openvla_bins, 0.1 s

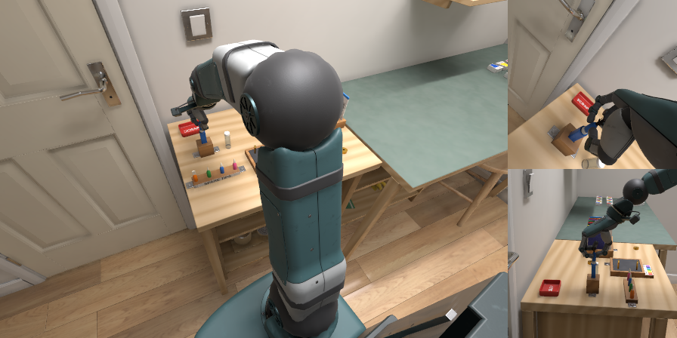R -164 -131 769, 0 66 75, -42 -68 60, 0, tips 13 37 106, 24 56 108, 7 44 72. Camera 1424, 0 -66 -75

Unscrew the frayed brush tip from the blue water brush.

128 128 128 128 128 128 0 126 124 130 130 132 130 128 128 128
